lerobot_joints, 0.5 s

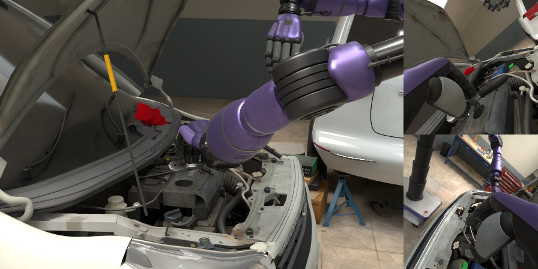R joints 70 77 -64 99 121 -82 -71, 599 -560 391, 1 0 -100, -1 100 0, 60, tips 26 38 217, 37 125 219, 7 125 219, -22 126 213, -48 130 191. L joints 75 27 -110 82 75 12 -1, 834 -47 159, 31 -49 -81, -36 73 -58, 9, tips 27 -64 217, 36 -99 220, 8 -98 219, -21 -98 212, -48 -96 191. Torso joints 636. Camera 442 1545 726, 23 -93 -27, -97 -24 1
{"right_j1.pos": 69.7, "right_j2.pos": 77.4, "right_j3.pos": -64.4, "right_j4.pos": 98.8, "right_j5.pos": 120.8, "right_j6.pos": -82.3, "right_j7.pos": -71.1, "right_grip.pos": 36, "right_thumb_x.pos": 26.2, "right_thumb_y.pos": 38.3, "right_thumb_z.pos": 217.4, "right_index_x.pos": 36.9, "right_index_y.pos": 124.7, "right_index_z.pos": 219.0, "right_middle_x.pos": 6.5, "right_middle_y.pos": 124.7, "right_middle_z.pos": 219.3, "right_ring_x.pos": -21.6, "right_ring_y.pos": 125.7, "right_ring_z.pos": 212.9, "right_little_x.pos": -48.4, "right_little_y.pos": 129.6, "right_little_z.pos": 190.7, "left_j1.pos": 74.9, "left_j2.pos": 27.1, "left_j3.pos": -110.4, "left_j4.pos": 81.6, "left_j5.pos": 75.2, "left_j6.pos": 11.5, "left_j7.pos": -0.7, "left_grip.pos": 5, "left_thumb_x.pos": 27.3, "left_thumb_y.pos": -63.5, "left_thumb_z.pos": 217.3, "left_index_x.pos": 36.4, "left_index_y.pos": -99.2, "left_index_z.pos": 220.0, "left_middle_x.pos": 7.6, "left_middle_y.pos": -98.1, "left_middle_z.pos": 219.3, "left_ring_x.pos": -21.3, "left_ring_y.pos": -98.2, "left_ring_z.pos": 212.2, "left_little_x.pos": -48.4, "left_little_y.pos": -96.4, "left_little_z.pos": 191.4, "t1.pos": 635.7}

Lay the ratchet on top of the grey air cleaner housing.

{"right_j1.pos": 69.8, "right_j2.pos": 77.4, "right_j3.pos": -64.3, "right_j4.pos": 98.9, "right_j5.pos": 120.9, "right_j6.pos": -82.4, "right_j7.pos": -71.0, "right_grip.pos": 36, "right_thumb_x.pos": 26.4, "right_thumb_y.pos": 37.5, "right_thumb_z.pos": 217.3, "right_index_x.pos": 36.9, "right_index_y.pos": 124.7, "right_index_z.pos": 219.0, "right_middle_x.pos": 6.6, "right_middle_y.pos": 124.3, "right_middle_z.pos": 219.3, "right_ring_x.pos": -21.5, "right_ring_y.pos": 126.5, "right_ring_z.pos": 213.1, "right_little_x.pos": -48.7, "right_little_y.pos": 129.2, "right_little_z.pos": 191.2, "left_j1.pos": 76.2, "left_j2.pos": 16.9, "left_j3.pos": -120.1, "left_j4.pos": 63.5, "left_j5.pos": 66.4, "left_j6.pos": 29.5, "left_j7.pos": 14.9, "left_grip.pos": 0, "left_thumb_x.pos": 28.4, "left_thumb_y.pos": -94.7, "left_thumb_z.pos": 205.4, "left_index_x.pos": 35.2, "left_index_y.pos": -79.5, "left_index_z.pos": 212.7, "left_middle_x.pos": 8.1, "left_middle_y.pos": -87.4, "left_middle_z.pos": 214.3, "left_ring_x.pos": -21.1, "left_ring_y.pos": -96.3, "left_ring_z.pos": 211.1, "left_little_x.pos": -48.4, "left_little_y.pos": -96.4, "left_little_z.pos": 191.4, "t1.pos": 634.3}
